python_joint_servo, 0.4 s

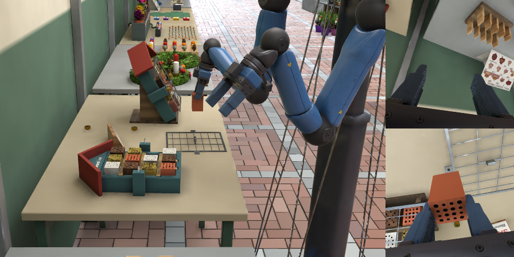R joints 87 3 117 13 -111 -52, 146 -593 176, 22 -13 -97, 49 87 0, 48. L joints -10 18 135 0 -109 0, 555 132 406, 69 -12 -71, 17 99 0, 72. Torso joints 805. Base. Camera 1244 1083 797, -50 -78 -36, -85 53 2
right.servo_j([1.523, 0.047, 2.037, 0.229, -1.932, -0.910])
right.gripper.move(0.048)
left.servo_j([-0.176, 0.322, 2.357, -0.004, -1.897, 0.003])
left.gripper.move(0.072)
torso.move(0.805)
base.move(0.000, 0.000, 0.000)

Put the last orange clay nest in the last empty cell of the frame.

right.servo_j([1.203, -0.078, 2.175, 0.174, -1.884, -0.607])
right.gripper.move(0.038)
left.servo_j([-0.175, 0.321, 2.357, -0.003, -1.896, 0.002])
